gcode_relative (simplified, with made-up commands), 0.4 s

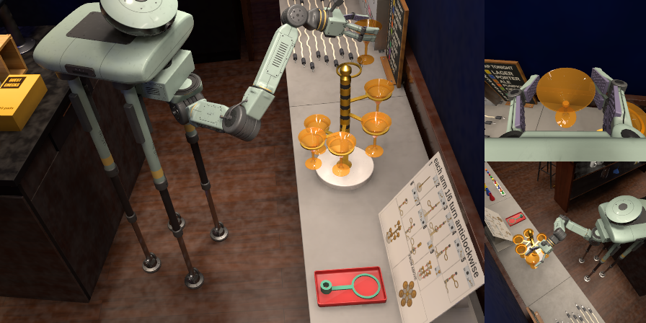R 826 212 1292, 83 46 -31, 49 -87 0, 87. Base. Camera 1136 -1261 2209, -36 62 -70, 91 39 -12

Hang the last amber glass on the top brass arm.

G91 G1 X-17.4 Y-65.0 Z51.1 A-0.2 B0.3 C3.8 S85.2
